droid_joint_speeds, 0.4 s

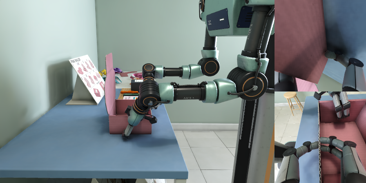R joints -6 -2 96 48 -90 -1, 383 -44 56, 1 77 -64, 100 0 2, 0, tips 0 -9 128, 12 6 130, -12 6 130. L joints -3 -5 91 27 -66 -104, 487 89 16, 38 -50 -78, 21 87 -45, 26, tips 0 19 125, 12 -26 130, -12 -23 132. Torso joints 787. Base. Camera 434 872 373, 1 -97 -24, -100 -1 0

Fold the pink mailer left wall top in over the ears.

[0.00, 0.00, 0.00, 0.00, 0.00, 0.00, 1.00, 0.000, 0.000, 0.000, 0.000, 0.000, 0.000, 0.000, 0.000, 0.000, 0.24, -0.14, -0.08, -0.51, -0.53, 0.41, 0.76, 0.000, 0.002, 0.000, 0.000, -0.004, 0.001, 0.000, -0.004, 0.001, 0.002, 0.000, 0.000, 0.000]
